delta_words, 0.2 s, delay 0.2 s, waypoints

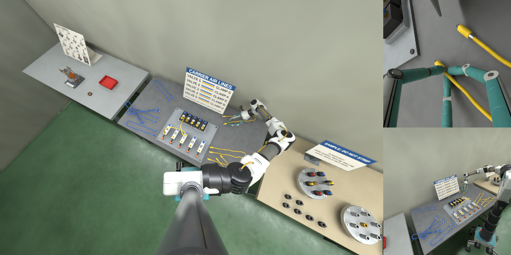R 340 1123 480, -67 74 -11, 73 68 11, 6, tips 0 -12 200, 7 4 200, -7 5 200. Base. Head -2 69. Camera 1142, -1 93 36, 100 1 0

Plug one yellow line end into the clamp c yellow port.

R up 3 tipaway 0 close 6t500501500i494497499m506497499 B500500500
